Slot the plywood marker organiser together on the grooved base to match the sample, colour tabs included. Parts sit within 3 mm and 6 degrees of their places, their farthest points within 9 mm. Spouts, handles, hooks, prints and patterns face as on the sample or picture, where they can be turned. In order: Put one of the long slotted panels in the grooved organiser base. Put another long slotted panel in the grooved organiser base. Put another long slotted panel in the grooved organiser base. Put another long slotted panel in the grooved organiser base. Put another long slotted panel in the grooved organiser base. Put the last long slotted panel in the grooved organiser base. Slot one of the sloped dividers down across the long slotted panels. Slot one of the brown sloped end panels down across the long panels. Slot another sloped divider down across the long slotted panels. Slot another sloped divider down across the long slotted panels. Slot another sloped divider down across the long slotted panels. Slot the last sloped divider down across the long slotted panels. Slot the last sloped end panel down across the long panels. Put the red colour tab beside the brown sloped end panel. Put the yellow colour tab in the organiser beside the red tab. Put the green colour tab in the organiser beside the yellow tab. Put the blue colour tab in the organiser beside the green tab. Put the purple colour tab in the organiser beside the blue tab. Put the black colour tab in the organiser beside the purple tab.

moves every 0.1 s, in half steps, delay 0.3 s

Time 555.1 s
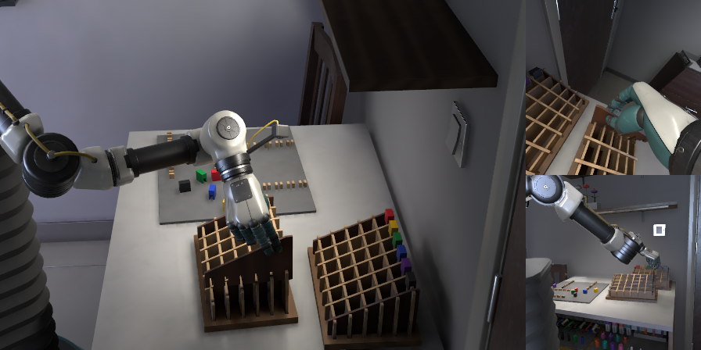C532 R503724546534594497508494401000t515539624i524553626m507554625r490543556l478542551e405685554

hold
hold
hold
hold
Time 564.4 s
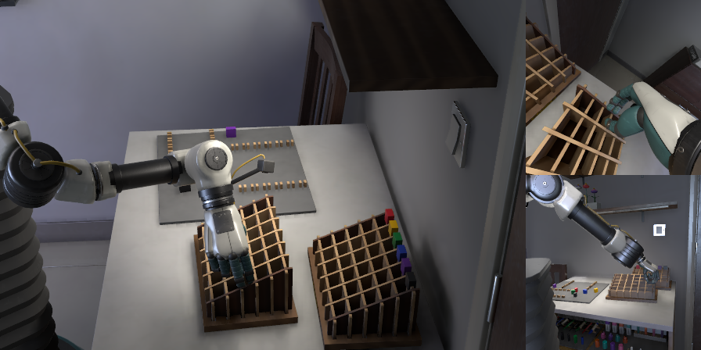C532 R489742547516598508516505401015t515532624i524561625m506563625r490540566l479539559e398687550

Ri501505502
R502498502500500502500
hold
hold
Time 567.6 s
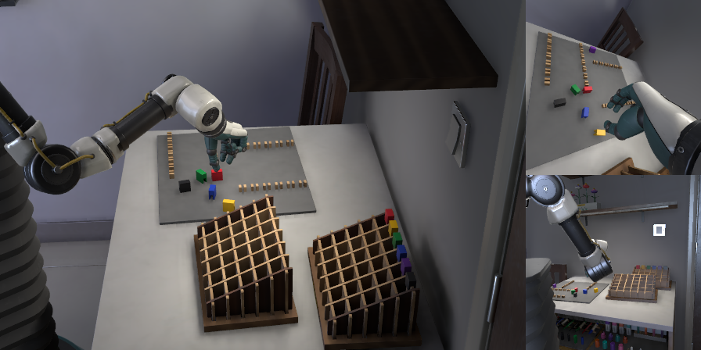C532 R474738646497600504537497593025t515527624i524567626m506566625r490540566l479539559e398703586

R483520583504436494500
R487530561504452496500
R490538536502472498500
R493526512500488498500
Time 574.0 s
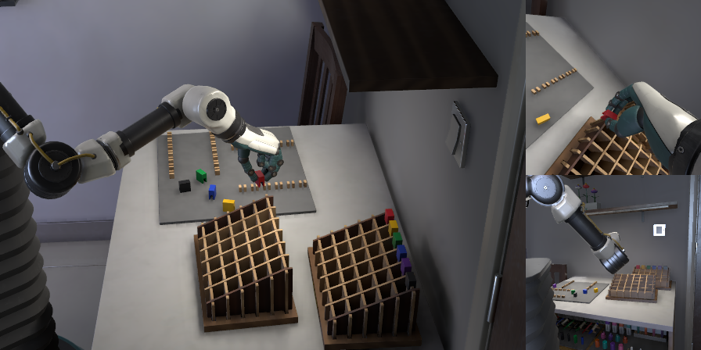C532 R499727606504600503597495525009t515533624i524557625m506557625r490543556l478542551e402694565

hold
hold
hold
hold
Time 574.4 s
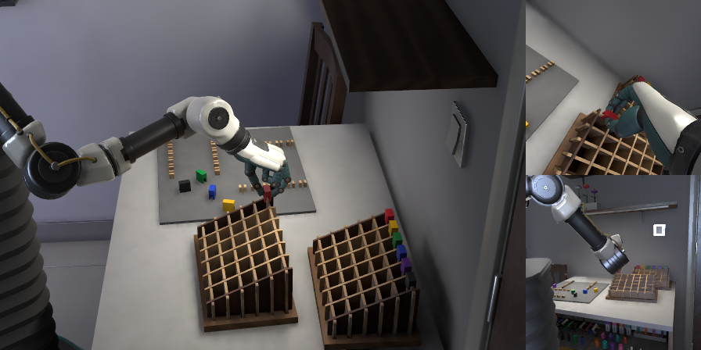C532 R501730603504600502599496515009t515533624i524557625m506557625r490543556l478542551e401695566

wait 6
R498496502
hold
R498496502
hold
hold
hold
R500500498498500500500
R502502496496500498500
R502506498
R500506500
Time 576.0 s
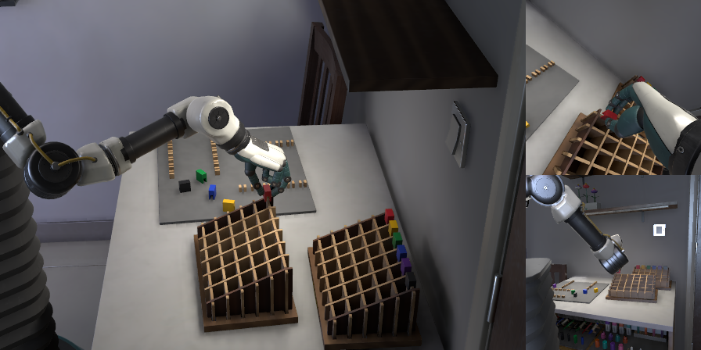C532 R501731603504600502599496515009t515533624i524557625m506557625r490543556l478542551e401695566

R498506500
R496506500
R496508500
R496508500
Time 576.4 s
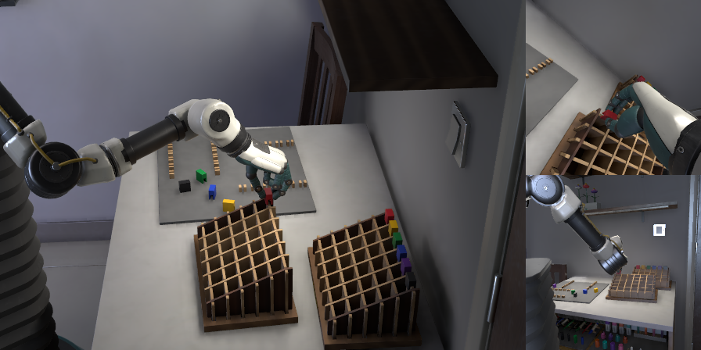C532 R501732603505600501599495515009t515533624i524557625m506557625r490543556l478542551e401696567

R498510500
R498512500
R496510502
R496510502
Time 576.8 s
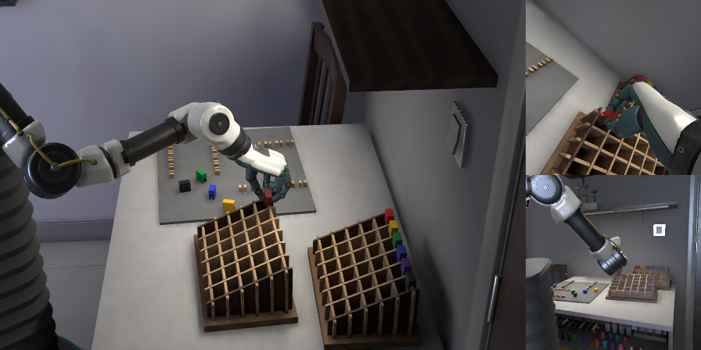C532 R501734602505600501599495515009t515533624i524557625m506557625r490543556l478542551e401696567

hold
hold
hold
R498500500t501509498i499496499m500497499
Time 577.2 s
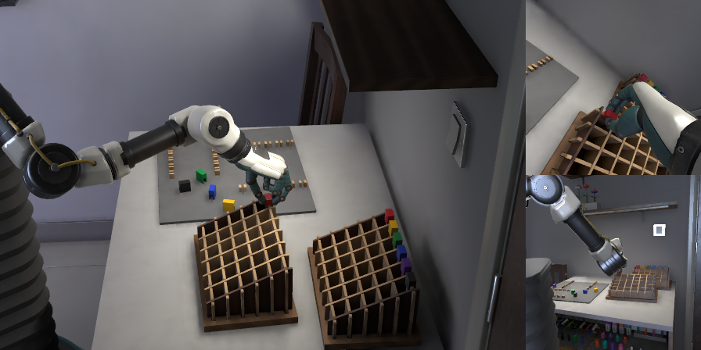C532 R501736602505600501599495515009t515533623i524557625m506557624r490543556l478542551e400697568

R496496500t500501500i500499500m500499500
R496494500t500498500i500502500m500502500
R498494502t500496500i500504500m500504500
R498494502t500494500i500508500m500508500r500499502l500499501
R498488502t500494500i500508500r500498504l500499504
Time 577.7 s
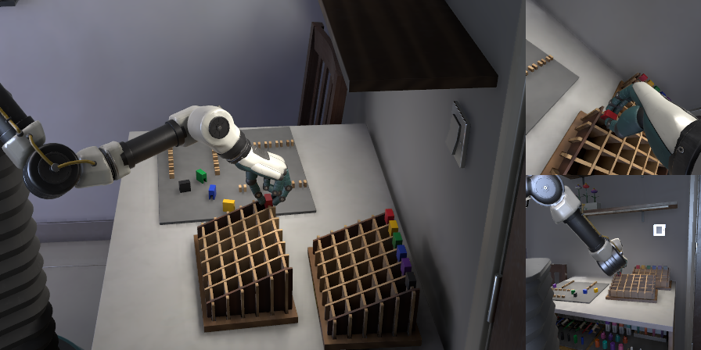C532 R501735602505600501599495515011t515532624i524558625m506559625r490543556l478542551e400697568

R496468502500498500500t500498500i500505500r500496505l500499503
R492450508500492500500r500498506l501499505
R479454527500472500500r500500504l500500503
R466476545500450500500r500501503l500500503
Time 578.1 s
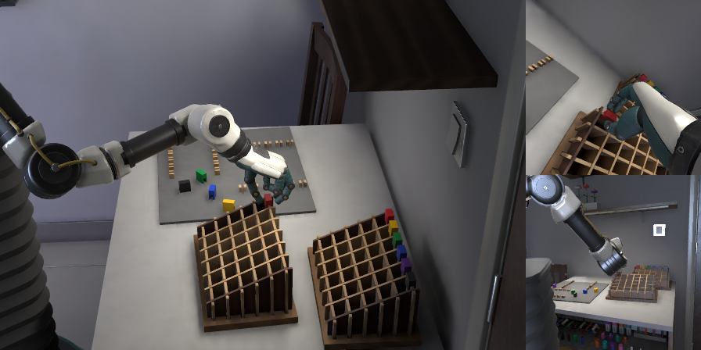C532 R501733603505600501599495516025t515526624i524566625m506566625r490541559l478541554e401696567

R458502554500440500500r500500502l500500502
R456520558500436500500r500500502
R456532560500436500500r500500502
R457536562500434500500l501500501
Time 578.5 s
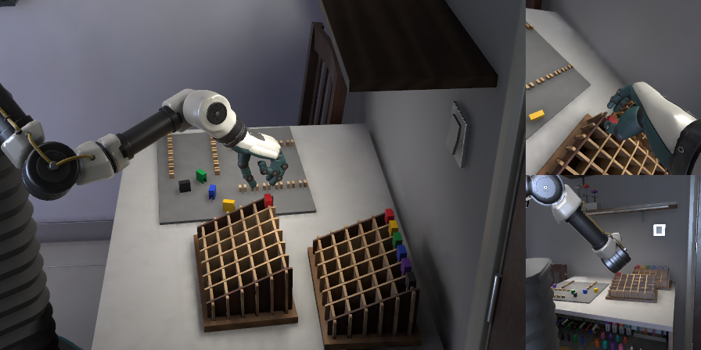C532 R495728610504600501589495544024t515527624i524566625m506566625r490541564l478540557e401694563

R458536560500436502500
R458538560500436502500l500499501
R458538558502436500500l500499501
R458540556502438500500
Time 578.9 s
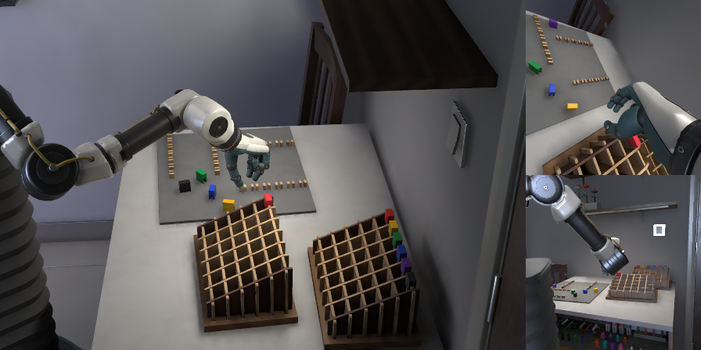C532 R487736623503600503559496580024t515527624i524566625m506566625r490541566l479540559e401696567

R470542539500456500500
R483542523500476500500
R490528508
R496508500500498500500
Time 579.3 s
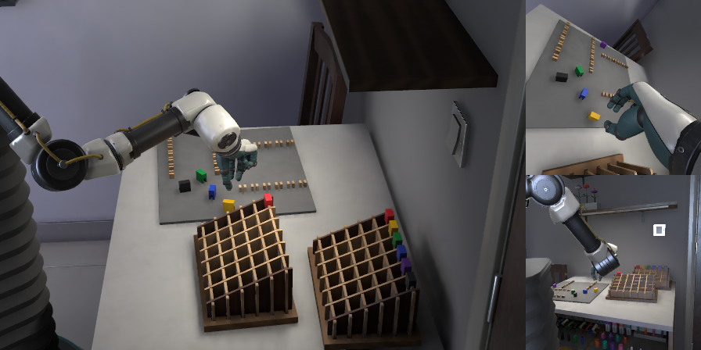C532 R479745634501600504522496597024t515527624i524566625m506567625r490541566l479539560e402699578

hold
hold
hold
hold
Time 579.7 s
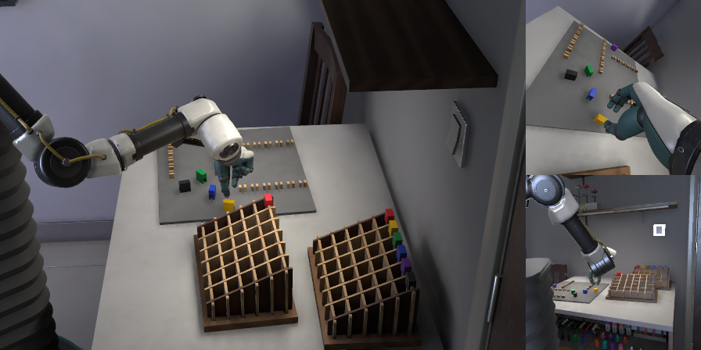C532 R478749635501600504518496598024t515527624i524566625m506567625r490541566l479539560e402699580

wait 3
R498518502500498498500
R498538504500496498500
R498544504
R498534502
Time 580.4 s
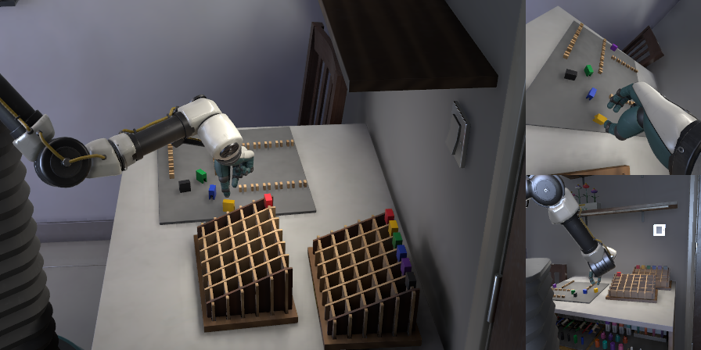C532 R479751635501600504518496598024t515527624i524566625m506567625r490541566l479539560e402699581

R498520500
hold
hold
hold
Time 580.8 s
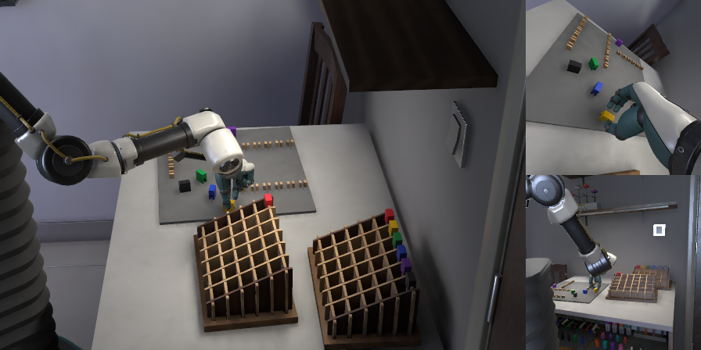C532 R479759635501600504517496599024t515527624i524566625m506567625r490541566l479539560e402700584

Rt500503500i500496500m500495500
R496498500
Rt500503500i500496500m500495500
R498500500t500503500i500496500m500495500
Ri500496500m500495500
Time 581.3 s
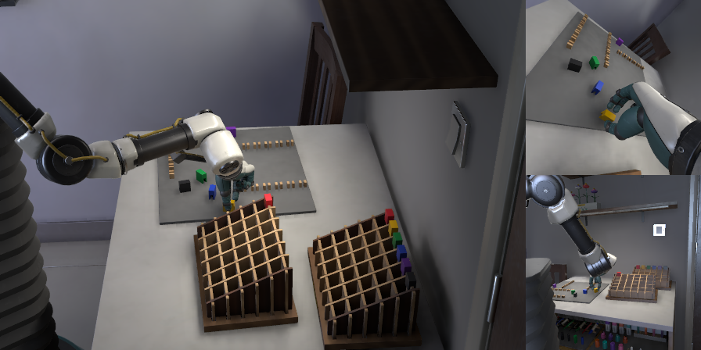C532 R479759635501600504517496599019t515529624i524564625m506563625r490541566l479539560e402700584

R498498502t500503500i500496500m500495500
R498498502t500503500i500495500m500495500
Rt500498500i500495500m500500499
Rt500503500i499499500m500498499
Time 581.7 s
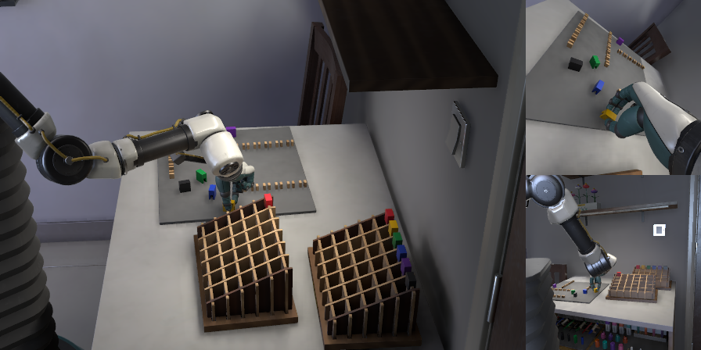C532 R479759635501600504517496599012t515531624i524559625m506558626r490541566l479539560e402700584

R496496500t501510497i498498498m500496497r500500498l500500498
R496486500t502518495i498496498m500493497r500500497l501500497
R498476500t502517494i499494497m499492496
R498464500i499492498r500500497l501501497
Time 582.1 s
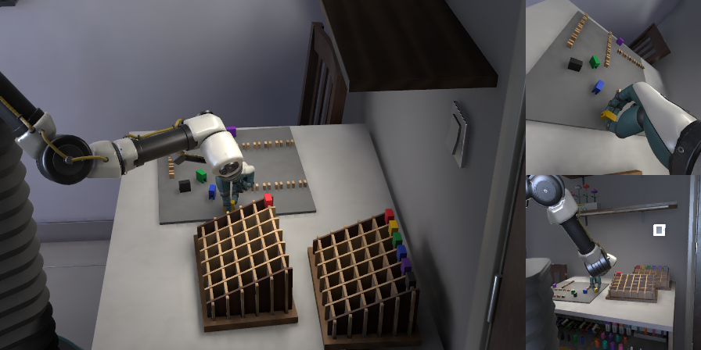C532 R479759635501600504517496599011t515531624i524557625m506557625r490541566l479539559e402700585

R496458500i499492497m499491496r500500497
R496454500t501515495l500500498
R496458500r500500497l500500498
R498472500
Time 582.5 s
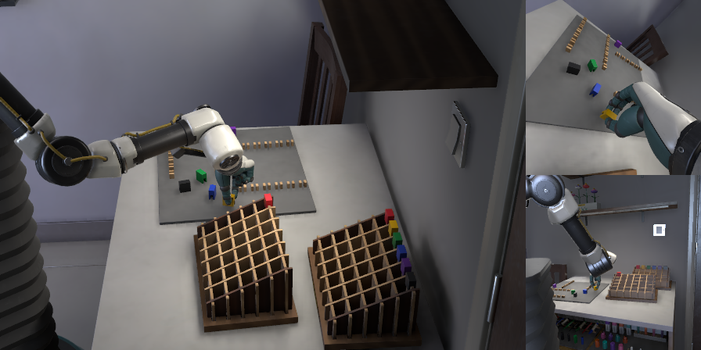C532 R479753635501600504517496599009t515533624i524558625m506556625r490541562l479540555e402700582

Rt501516495m500492497r500501497l500501498
R498494502
hold
R500494498r499501498l500501498
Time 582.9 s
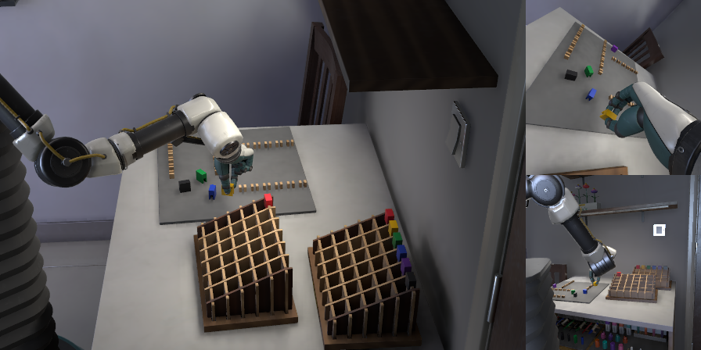C532 R478748635501600504517496599009t515533624i524557625m506556625r491541559l479540553e402699580

R507480484500512500500
R517462467500526500500
R526444449500540498500
R531434439500550498500
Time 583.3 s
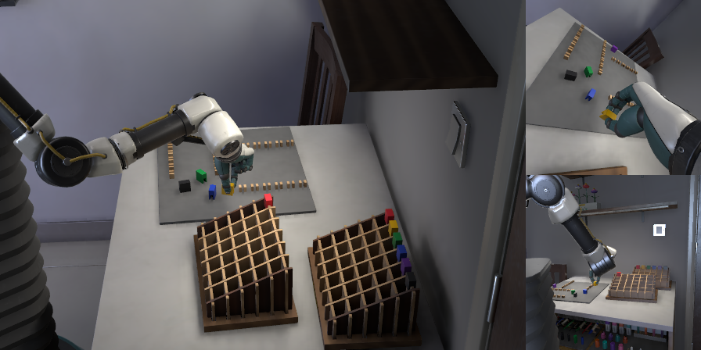C532 R479747634501600504520496598009t515533624i524557625m507556625r490542556l478541551e403698579

R535428434500554498500
R537430432500556500500
R537438430500558500500
R539448428498562500500
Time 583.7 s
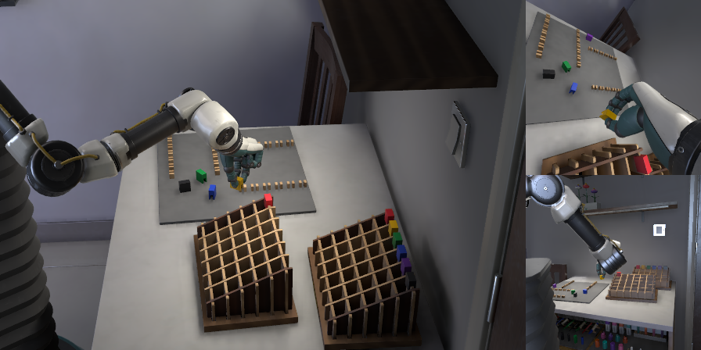C532 R486734622504600503551495586009t515533624i524557625m507556625r490542556l478541551e402694564

R543468426498564498500m499491496r500501500
R545488424498564498500
R543508426498562500500
R537518434498556500500
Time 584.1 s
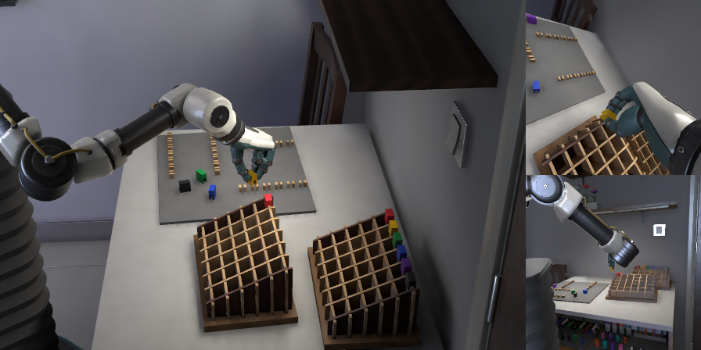C532 R495724606505600501583496556009t515533624i524557625m507556625r490542556l478541551e403687554

R522530459498536500500
R507532486500514500500
R498522500500504500500
hold
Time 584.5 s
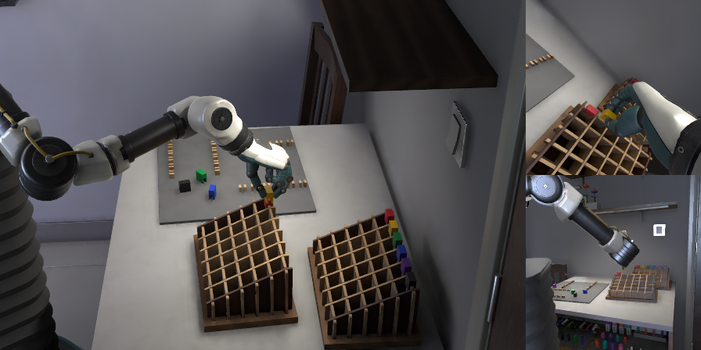C532 R503727593505600498597496522009t515533624i524557625m507556625r490543556l478541551e403688556

Ri499494498m499491495
hold
hold
hold
